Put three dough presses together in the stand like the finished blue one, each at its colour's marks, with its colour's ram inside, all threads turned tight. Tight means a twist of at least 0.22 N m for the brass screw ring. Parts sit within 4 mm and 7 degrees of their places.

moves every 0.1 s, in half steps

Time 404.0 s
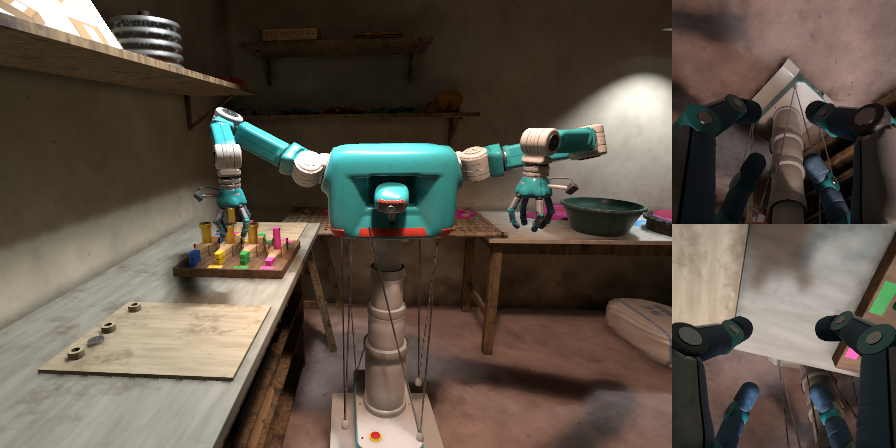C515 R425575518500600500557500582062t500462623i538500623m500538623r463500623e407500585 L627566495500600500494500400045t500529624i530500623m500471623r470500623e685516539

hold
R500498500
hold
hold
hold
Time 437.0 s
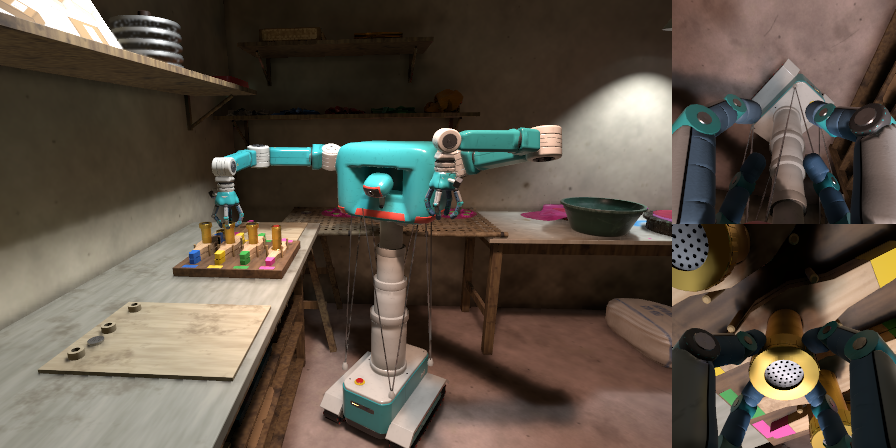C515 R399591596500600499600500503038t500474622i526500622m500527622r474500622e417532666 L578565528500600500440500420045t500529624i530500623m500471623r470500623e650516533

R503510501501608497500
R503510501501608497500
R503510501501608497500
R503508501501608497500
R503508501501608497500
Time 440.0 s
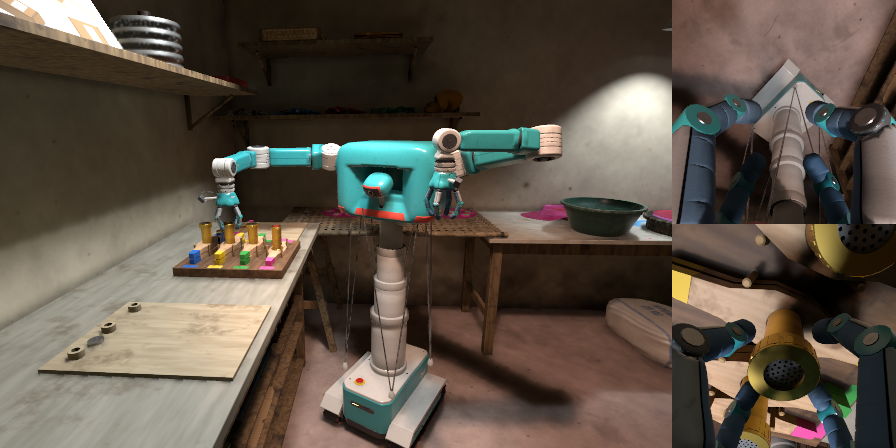C515 R399591596500600500537500593056t500465623i535500623m500534623r465500623e417533666 L578566527500600500440500420045t500529624i530500623m500471623r470500623e650516533

R501496502498394501500e499494504
R501496502498394501500
R501494502501394502500
R501496502501394502500
R500496500498394501500
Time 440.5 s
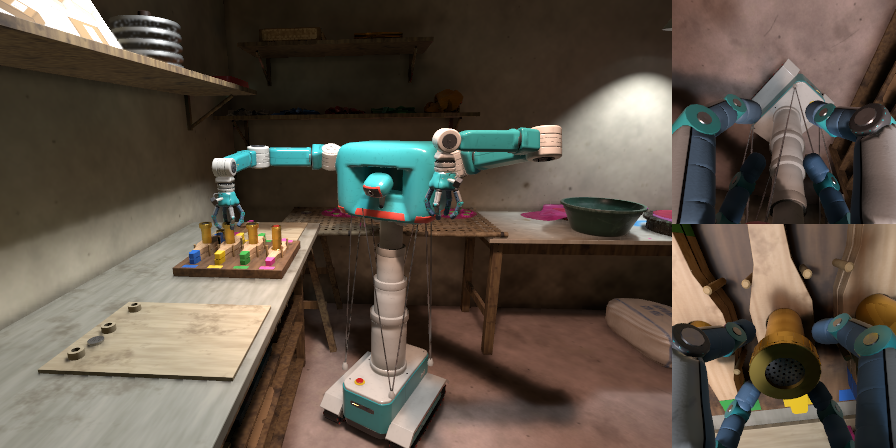C515 R399591596500600500441500581056t500465623i535500623m500534623r465500623e417533666 L578566527500600500440500420045t500529624i530500623m500471623r470500623e650516533

R500496500498394501500
R501496502500394500500
R501496502501394502500
R503496501501394502500
R503496501500394500500
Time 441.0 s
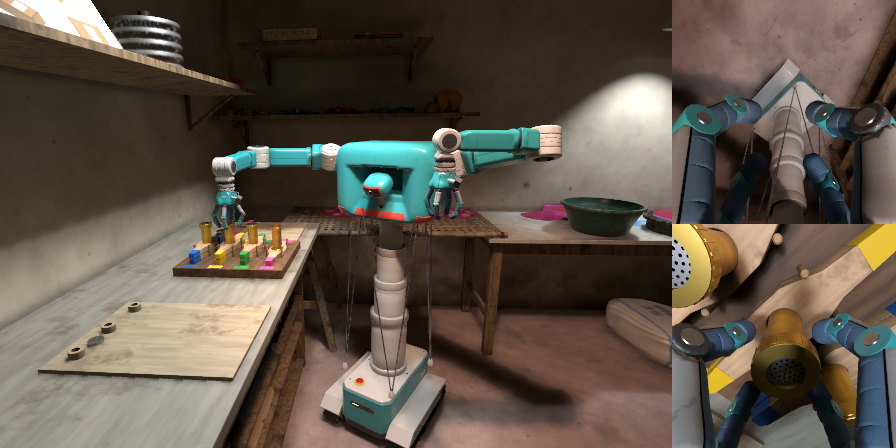C515 R399591596500600500400500493056t500465623i535500623m500534623r465500623e417533666 L578566527500600500440500420045t500529624i530500623m500471623r470500623e650516533

R501496502500394500500t500505500i495500500m500495500r505500500
R501496502498394501500t500510500i490500500m500491500
R501496502498394501500t500504500i495500500m500496500r505500500
R501496502501394502500t500505500i495500500m500496500r505500500
R501496502501406502500t500500501i499500500m500501500r505500500
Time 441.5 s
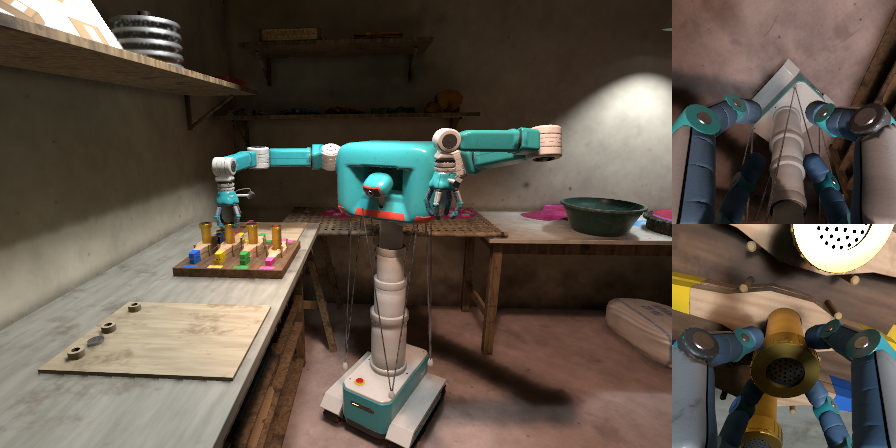C515 R399590596500600500451500413043t500472623i528500623m500529623r471500623e417534666 L578566527500600500440500420045t500529624i530500623m500471623r470500623e650516533

R502496499500448500500t500501499i497500499m500498499r502500499
R501500502500488500500t500509496i486500495m500486495r513500495
R501508502500516500500t500516493i476500489m500476490r523500490e500496500
R501512502500540500500t500517493i474500488m500475489r525500489
R501510502500572500500r524500489
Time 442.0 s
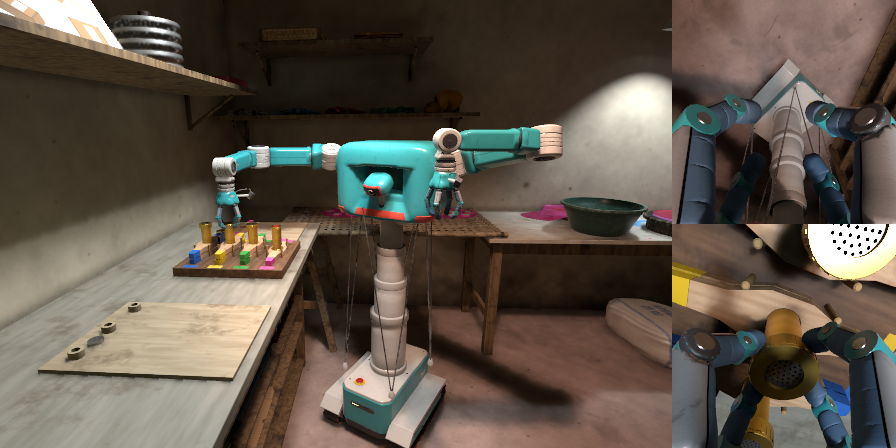C515 R399591596500600499445499416038t500474622i526500622m500527622r474500622e417533666 L578565528500600500440500420045t500529624i530500623m500471623r470500623e650515533

R501510502501598497500i476500489
R501510502501606497500
R501510502501608497500i477500489m500477490
R501510502501608497500
R501510502501608497500
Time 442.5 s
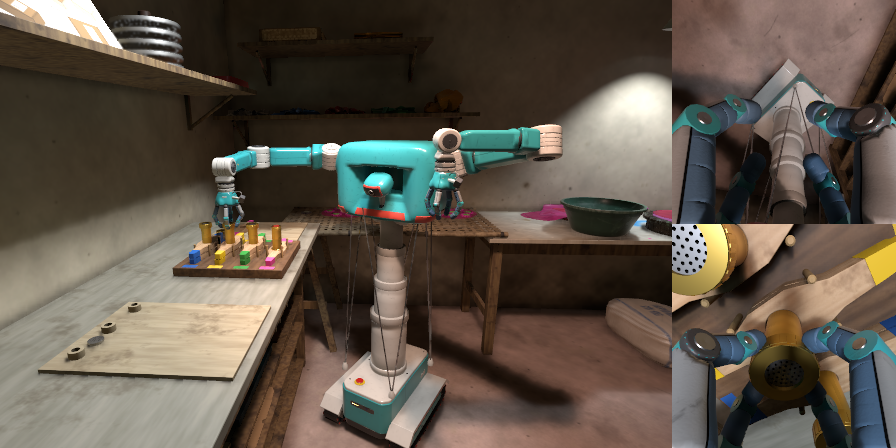C515 R399591596500600499400500500038t500474622i526500622m500527622r474500622e417533666 L578566528500600500440500420045t500529624i530500623m500471623r470500623e650516533

R501510502502610499500r522500490
R501510504502608499500
R501510504499608498500
R501510504499608498500
R501510504501610497500
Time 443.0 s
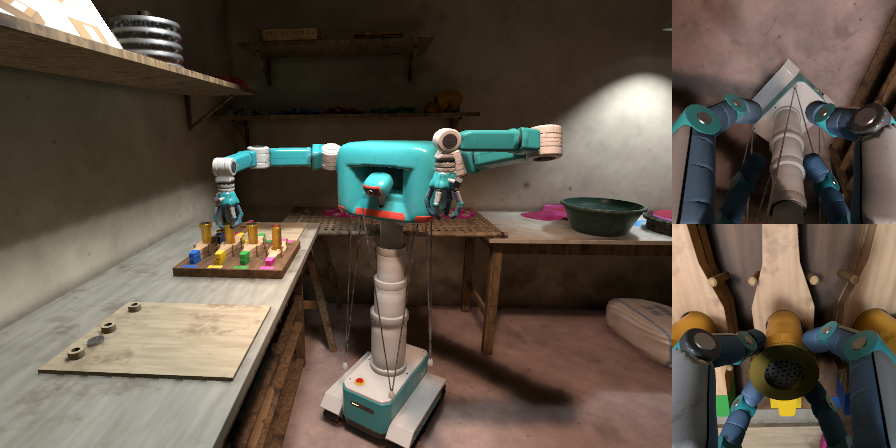C515 R399591596500600499446501584038t500474622i526500622m500527622r474500622e417533666 L578566528500600500440500420045t500529624i530500623m500471623r470500623e650516533

R501510504501610497500
R501510504501608497500
R501510504501608497500
R503510503501608497500e499496498
R503510503501608497500
